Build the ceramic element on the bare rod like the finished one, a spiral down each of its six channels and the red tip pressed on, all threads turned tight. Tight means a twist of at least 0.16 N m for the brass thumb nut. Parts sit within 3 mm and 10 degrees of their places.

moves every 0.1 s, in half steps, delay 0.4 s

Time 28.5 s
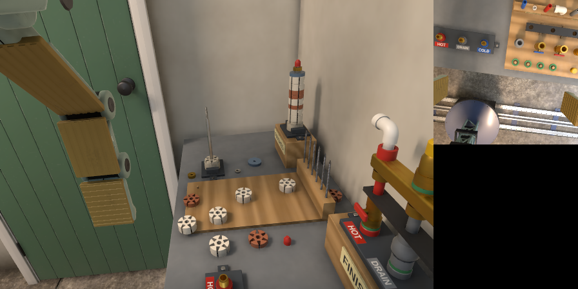C528 R477540270500600500505500400176e401369293

hold
B500503500
B500511500
B500523500
B500534500
B500543500
B500550500
B500556500
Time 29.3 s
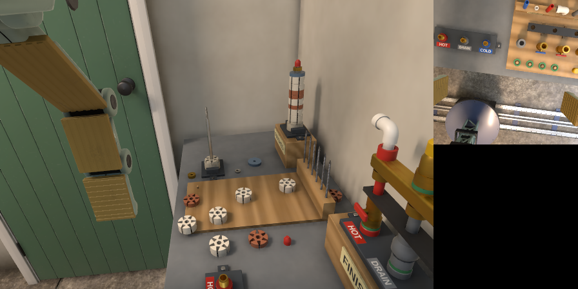C528 R477540277500600501505501400176e401369297

B500560500
B500561500
B500559500
B500556500
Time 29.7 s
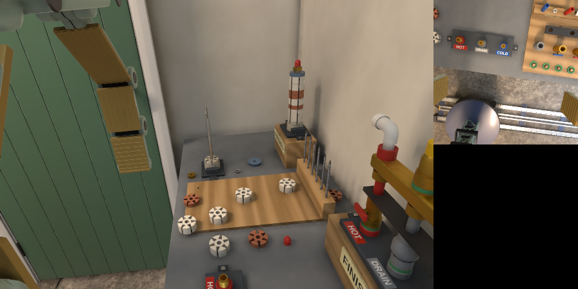C528 R476540296500600500505500400176e400369319

B500551500
B500544500
B500535501
B500526500
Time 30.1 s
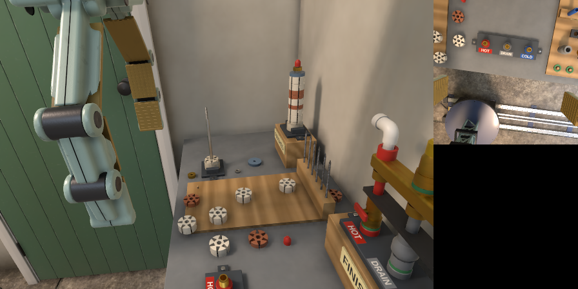C528 R475540323500600500505500400176e399368345

B500515500
hold
hold
hold
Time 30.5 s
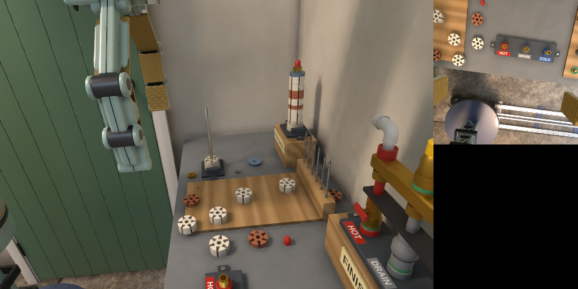C528 R474540340500600499505499400176e398368362

hold
hold
hold
R518500519
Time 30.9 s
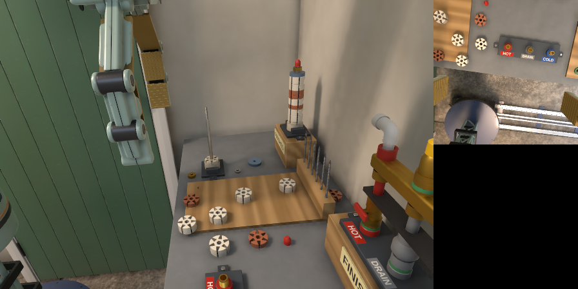C528 R474540340500600500505500400176e398368363

R537500540
R555500561
R564500572
R570502575
R570502575
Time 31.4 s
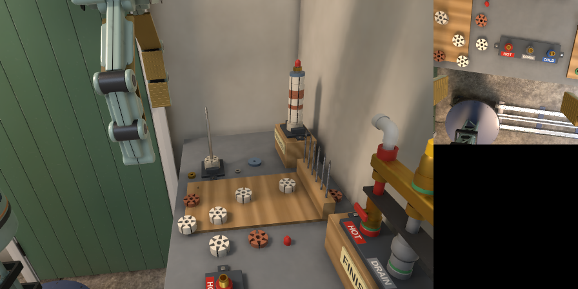C528 R478540345500600500505500400176e400369365

R570500575
R566500573
R555502559
R539500543
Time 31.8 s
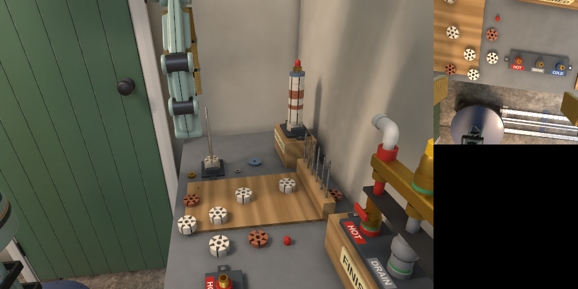C528 R491540359499600499505499400176e409374373

R519498521
R505500505
hold
hold
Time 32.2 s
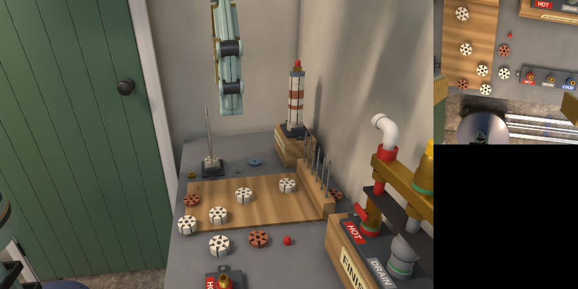C528 R504540373499600499505499400176e416379380

hold
hold
R500500498
hold
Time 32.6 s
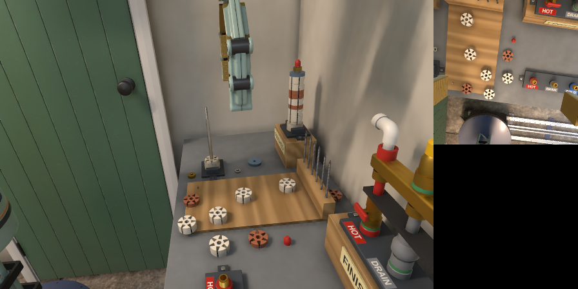C528 R505540375500600500505500400176e416379380

hold
hold
R495528505500510500500
R489558512500520500460
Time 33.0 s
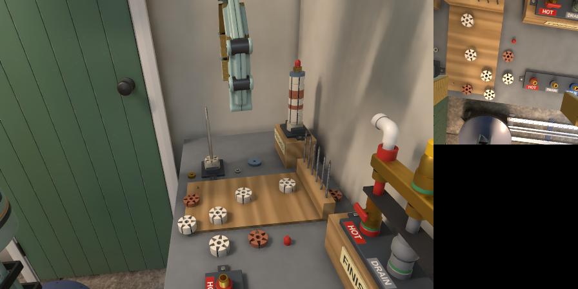C528 R505540375500600500505500400176e416379380

R485586519500528500460
R482596522500534500460
R479604526500534498460
R479604526500534498460
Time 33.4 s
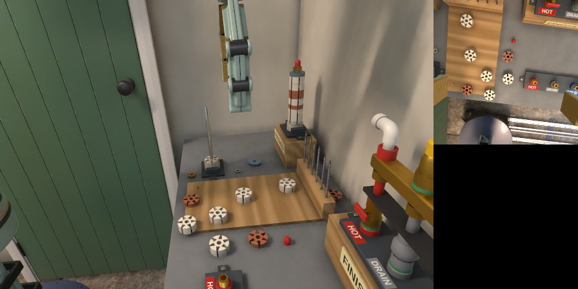C528 R504547376500600500497500400176e419381381

R477602525500536498460
R477604525500536500460
R477602527500534498460
R477600527500534498460
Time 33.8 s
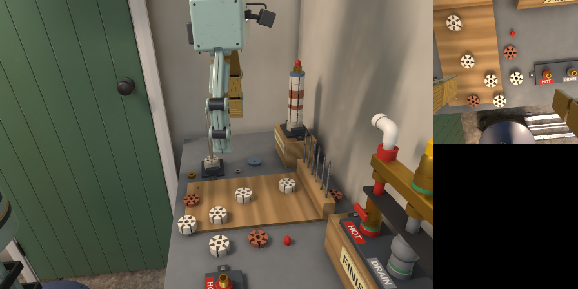C528 R500569381500600500471500404133e429390383

R477600527500534498500
R479600526500534498500
R482580522500528498500
R486556515500520498500
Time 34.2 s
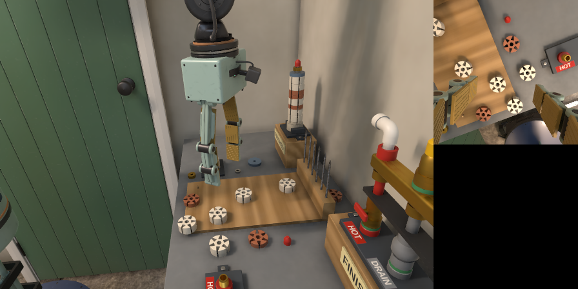C528 R496589386500600500449500414083e441403387

R492528508
hold
R500500500502500500500
hold
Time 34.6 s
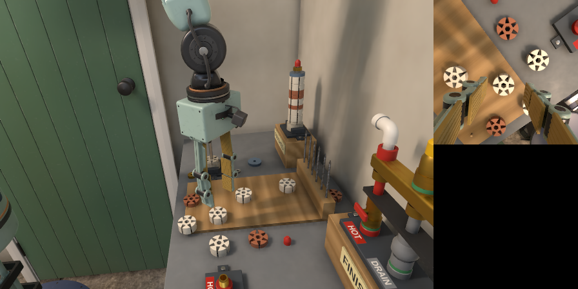C528 R491610392500600499429500430064e450415391

hold
R498518501
R497538503
R499550506
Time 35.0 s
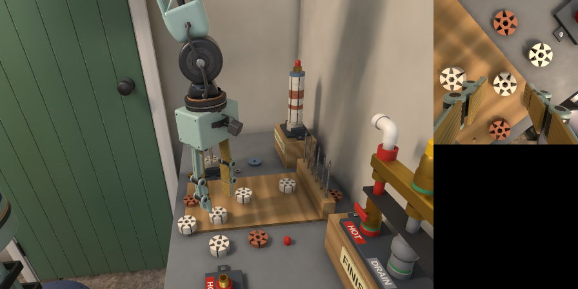C528 R491611392500600500428500430064e451415390

R499544504500502500500
R498536501
R500526500
R500512500
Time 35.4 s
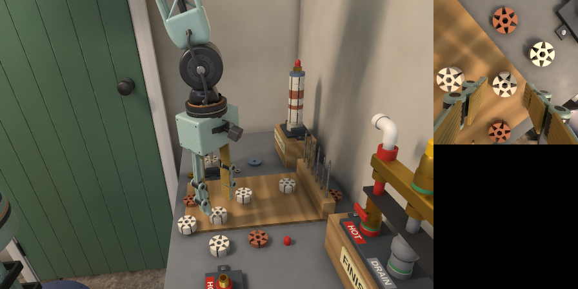C528 R491617392500600500428500430064e455421391

hold
hold
R500500500500500500478
hold
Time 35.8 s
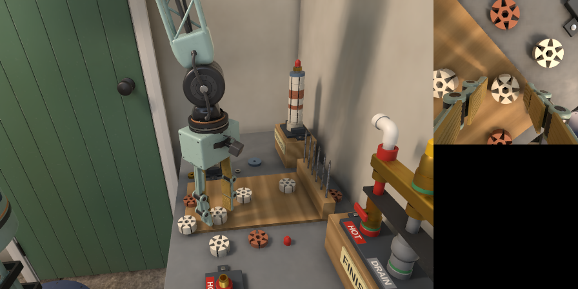C528 R490624393500600500428500431064e458426391

hold
hold
hold
hold
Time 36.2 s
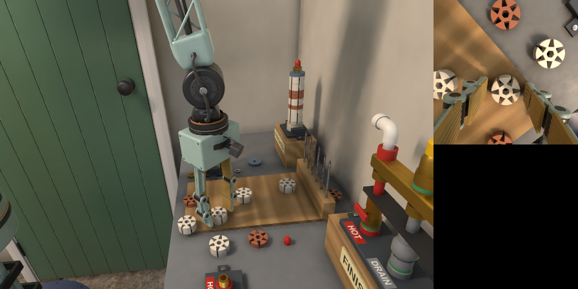C528 R490624393500600500428500431054e458426391

hold
hold
R499472504
R498444514
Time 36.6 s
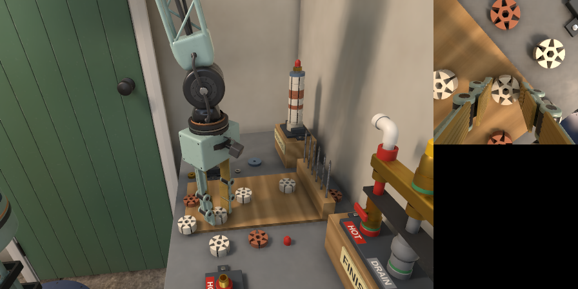C528 R490624393500600500428500431046e458426391

R495424536500506500500
R496422557500512500500
R495418569500512502500
R494418571500512502500
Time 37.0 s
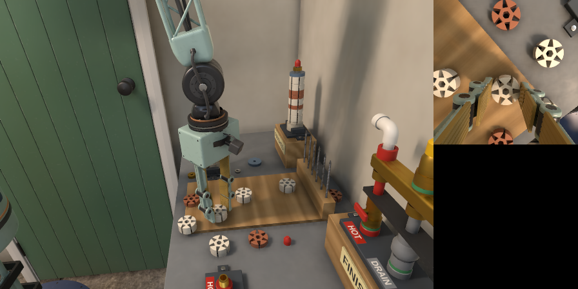C528 R490616395501600501427501431046e454421392

R494422571501512502500
R492420570501512502500
R494420571503512503500
R494420571503512503500
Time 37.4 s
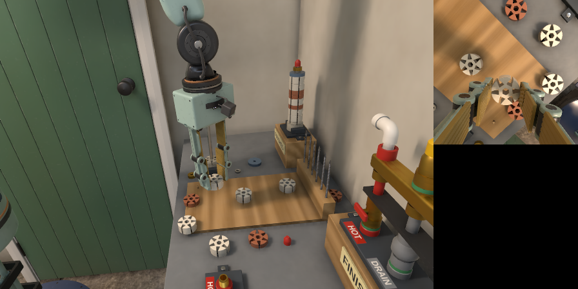C528 R489600408501600499422501438046e443406403

R495420569501514502500
R494420571501514502500
R495426575501512502500
R494434581503512503500
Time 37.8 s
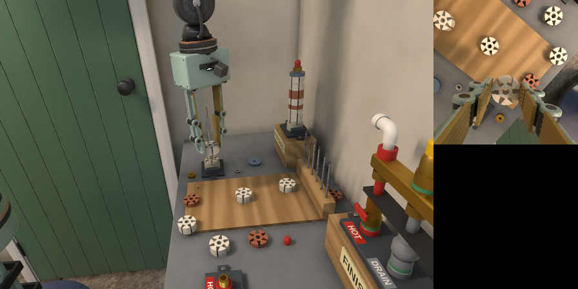C528 R488582423501600500416500446046e431394411

R493456591504514501500
R492480595502514500500
R495502583502512500500
R497512561504508501500
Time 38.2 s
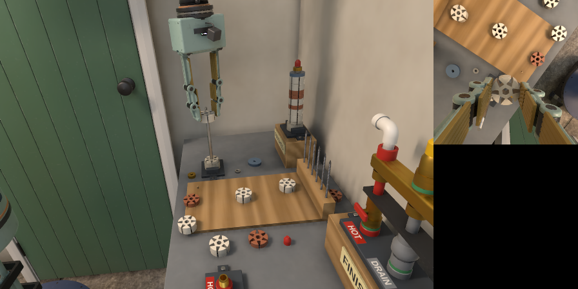C528 R486566440500600499411500455046e420386419

R498510531
hold
hold
hold
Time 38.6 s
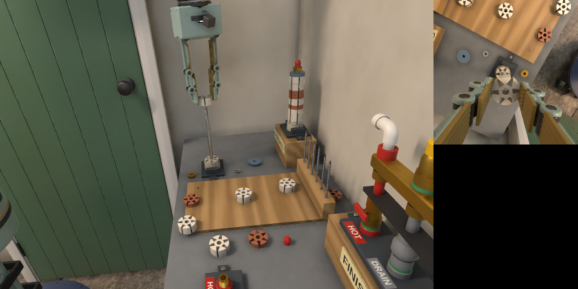C528 R485564457500600499407499463046e418387429

hold
hold
hold
R500510500
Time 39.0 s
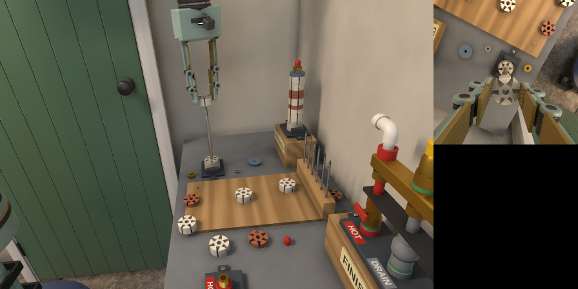C528 R485565458500600501407500463046e418387429

R500522500498502500500
R500536500
R500542500
R502542500
R500542500
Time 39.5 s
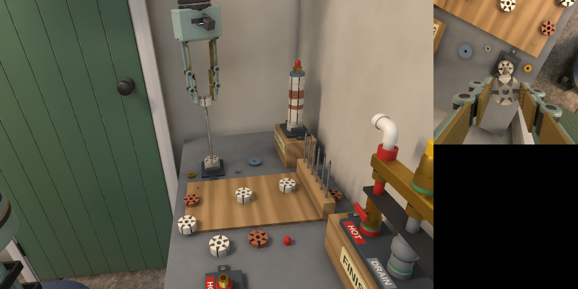C528 R485567458500600501407500464046e419389430

R500544500
R500548500
R498562500
R500578500
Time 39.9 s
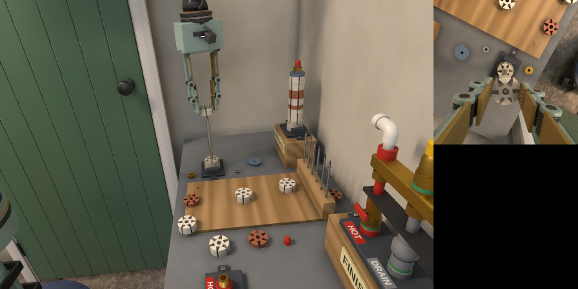C528 R485575458499600500407499464046e424394432

R500588500
R500588500
R498586500
R498582500
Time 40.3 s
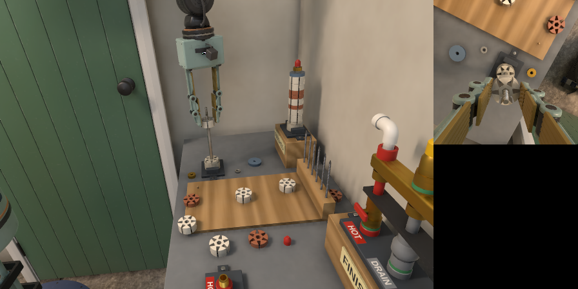C528 R485588458500600500407500464046e432403436

R498564500
R498544500
R498520500
R500506500500500500518
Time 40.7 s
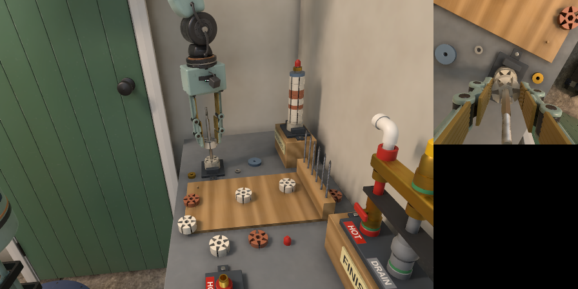C528 R485607458499600500407499464046e441417439

hold
hold
hold
hold
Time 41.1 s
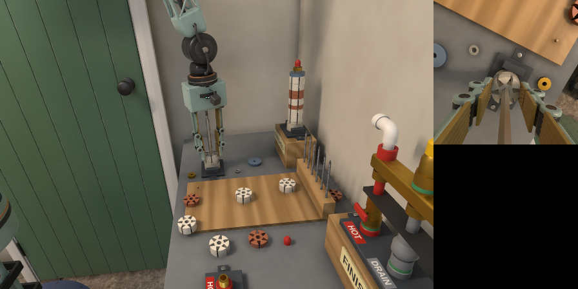C528 R485615458500600500407500464046e444422441

hold
R503484495
R508468484500498500500
R521472458502494500500
R533492434500492500500
